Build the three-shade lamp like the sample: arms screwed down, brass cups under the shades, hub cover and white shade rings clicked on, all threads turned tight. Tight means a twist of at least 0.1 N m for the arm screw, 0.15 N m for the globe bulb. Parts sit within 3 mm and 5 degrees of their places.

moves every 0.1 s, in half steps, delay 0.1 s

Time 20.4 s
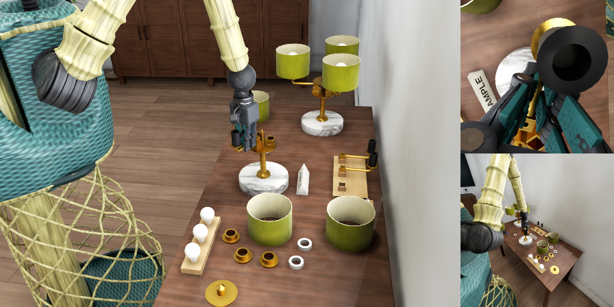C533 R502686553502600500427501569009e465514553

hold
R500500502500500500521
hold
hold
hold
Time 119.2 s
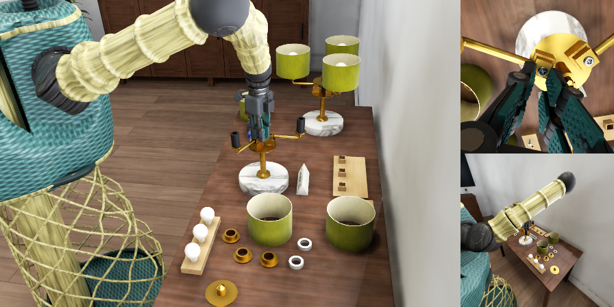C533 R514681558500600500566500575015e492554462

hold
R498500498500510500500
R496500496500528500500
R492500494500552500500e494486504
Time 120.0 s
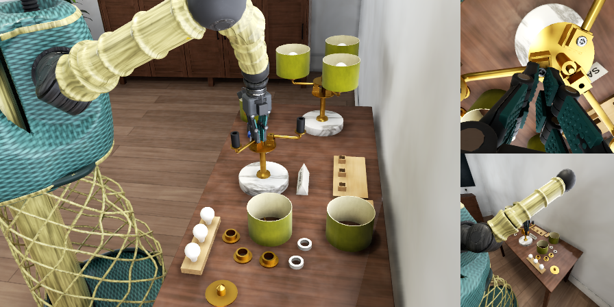C533 R512681556500600500596499528009e490550463

R484502502498600502500e496470528
R484502504500598502500e496470532
R486502508500600500500e496468538
R486502510498600500500e496468544
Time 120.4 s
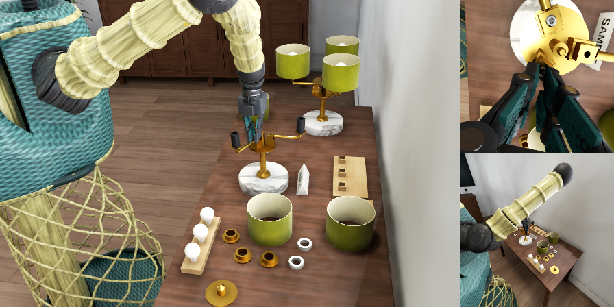C533 R508681557501600500590500456009e489543469

R488504512498602502500e496468548
R492504514500604502500e494466554
R494504516500604502500e494464560
R496504516500604500500e492464564
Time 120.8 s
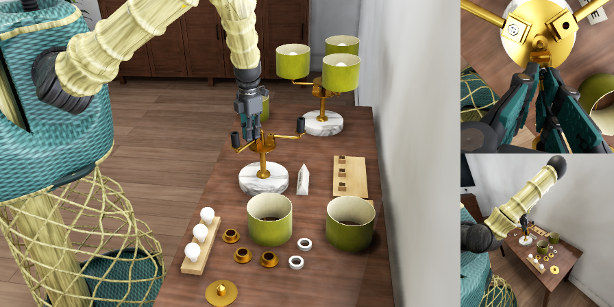C533 R506681559501600500535500406009e487536479

R500506516500604500500e492466568
R504506516500604500500e490466572
R506506514500606500500e488468574
R508506512500600500500
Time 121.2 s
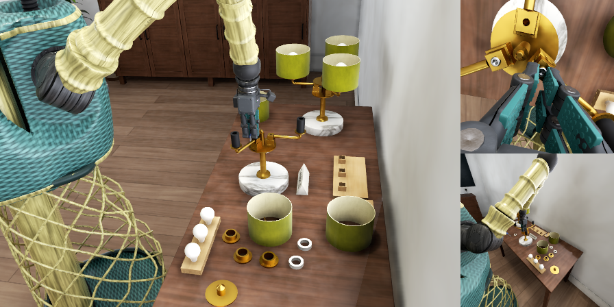C533 R506681563501600500459500409009e485527494

R508506508500578500500
R506506506500552500500
R502506502500526500500
hold
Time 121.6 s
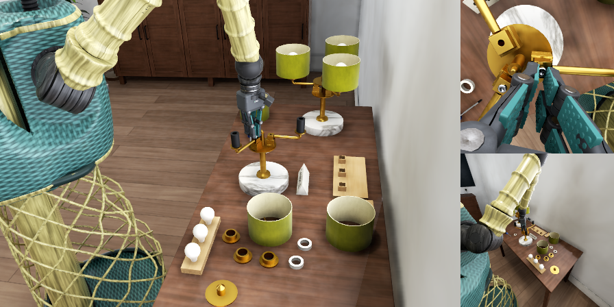C533 R508681565500600499415500447009e482522507

hold
R500506500502498500510
R500506500502498502506
R498506500500500502500e506508492
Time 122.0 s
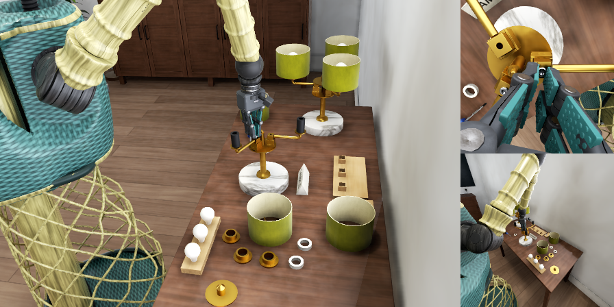C533 R508681565501600500414500450013e481521508

Re504506496
R498502500500494500500
R496502500500478500500
R494502498500456500500e512516466
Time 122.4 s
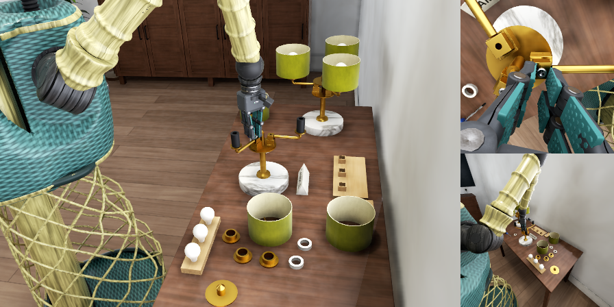C533 R508682565500600499414500449015e482522507

R492502492500424502500
R490502488502400502500e520536422
R490500484502392502500e520542416
R492502484500390502500e520548420
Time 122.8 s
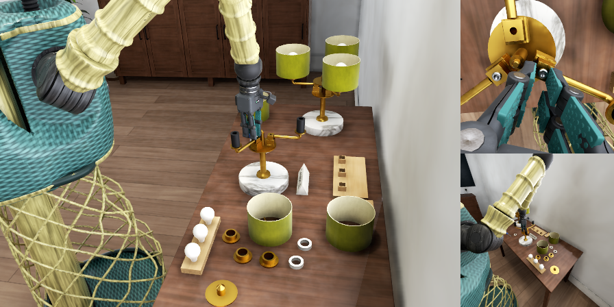C533 R507681563500600500450500413015e485527496

R498502484500392500500e514544428
R502502484500394500500e510542434
R504502484500394502500e510540440
R506502486500396502500e510540448
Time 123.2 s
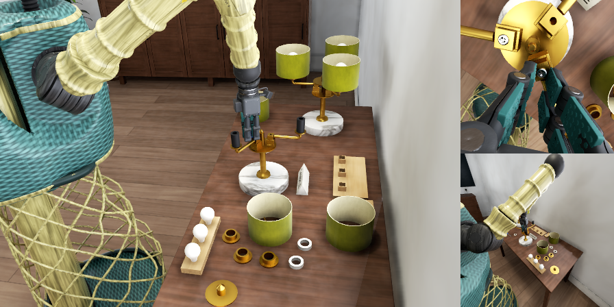C533 R506681560501600500528500404015e488536480

R508502488500398500500e508538454
R510502490498398500500e508538462
R512502494498400500500e508534468
R514502498500400502500e508530474
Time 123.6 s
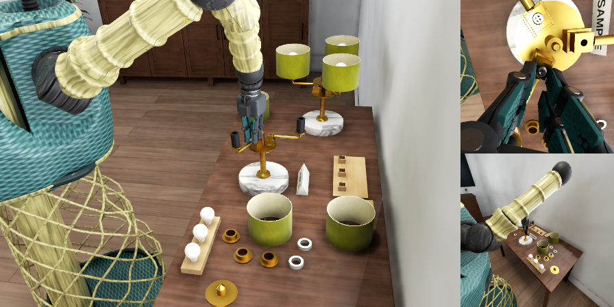C533 R508681557501600500587499451015e489544469

R516502502500400502500e508530478
R516502504500400500500e508528482
R514502506500400500500e510538478
R512502508500400500500e510538478
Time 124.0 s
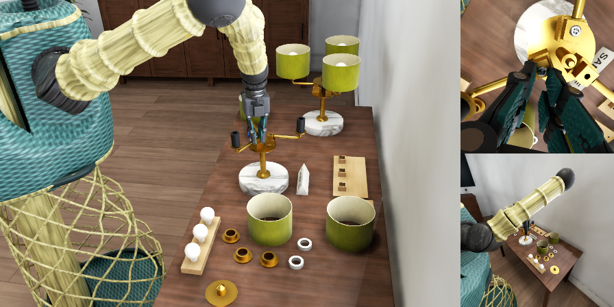C533 R511681556500600500597500523015e490550464

R510502510500406500500e510532488
R508502510500424500500e508520498
R504502508500448500485
R498502504500474500500
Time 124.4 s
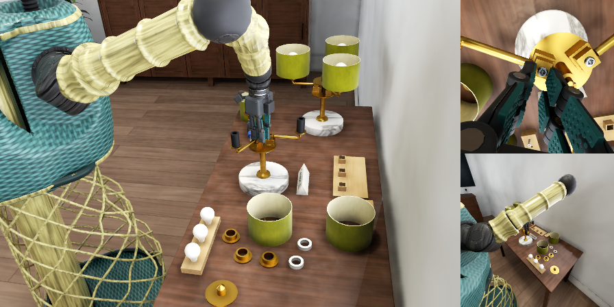C533 R514681558500600500562500579015e492557461

hold
R498502500500498500500
R498502500500504500500
R496502498500522500500
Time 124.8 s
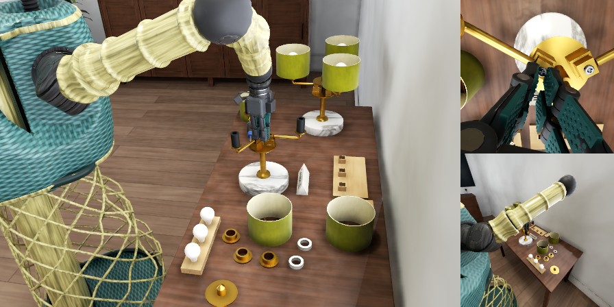C533 R514681558500600500552500586009e492557461

R492502496500544500500
R490502492498572500500e490452530
R486500492498596500500
R484500494498604500500
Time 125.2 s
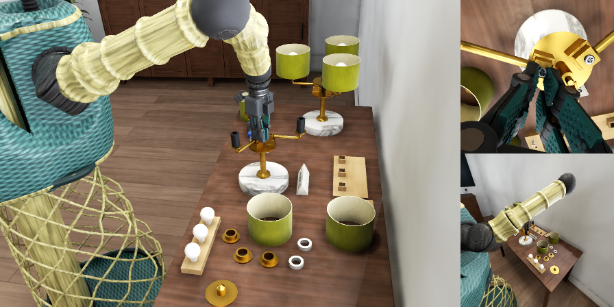C533 R513681557500600500575499566009e491553463

R482500496500602502500e492468524
R482500498500602502500e494472524
R482500502498602502500e494470530
R484500506498600502500e494468538
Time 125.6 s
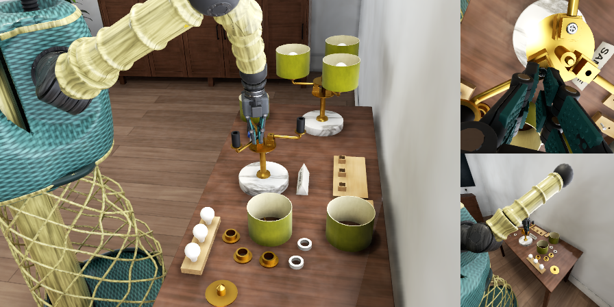C533 R510682556501600500600499496009e489544468

R486500508500600502500e494466542
R488500512500602502500e494464548
R490500514500604502500e492464554
R492500516500606500500e490462558
